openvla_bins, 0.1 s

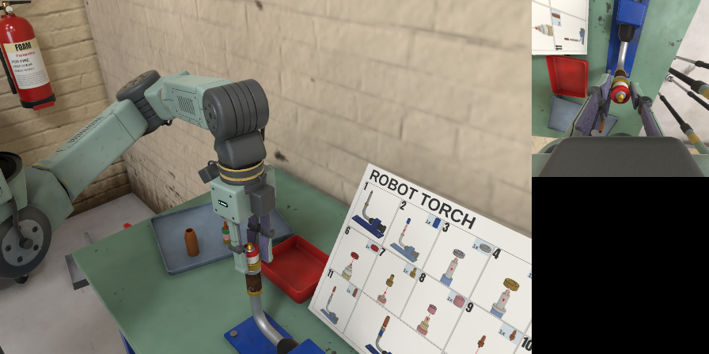R -24 123 722, 6 86 51, -65 42 -63, 30. Base. Camera 673, -7 -86 -51

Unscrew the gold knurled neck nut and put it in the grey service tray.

128 128 128 128 128 128 38 128 128 128
